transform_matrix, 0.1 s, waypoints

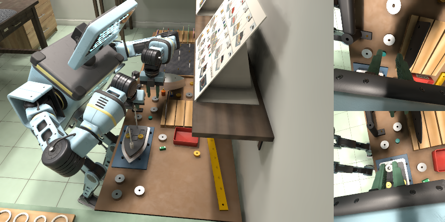R 401 -48 176, -15 48 -86, 95 31 1, 14. L 403 126 116, 0 1 -100, 97 26 0, 31. Base. Camera 865 -768 862, -31 70 -65, 92 39 -1
right matrix: -0.272 0.951 -0.149 0.401 0.821 0.310 0.480 -0.048 0.503 0.008 -0.864 0.176; gripper: 0.014
left matrix: -0.260 0.966 -0.002 0.403 0.966 0.260 0.006 0.126 0.007 0.000 -1.000 0.116; gripper: 0.031
base: 0.000 0.000 0.000

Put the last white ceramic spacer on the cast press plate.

right matrix: -0.271 0.951 -0.151 0.401 0.821 0.310 0.479 -0.048 0.503 0.006 -0.864 0.102; gripper: 0.000
left matrix: -0.260 0.965 -0.010 0.403 0.965 0.260 0.000 0.125 0.002 -0.010 -1.000 0.116
base: 0.000 0.001 -0.001
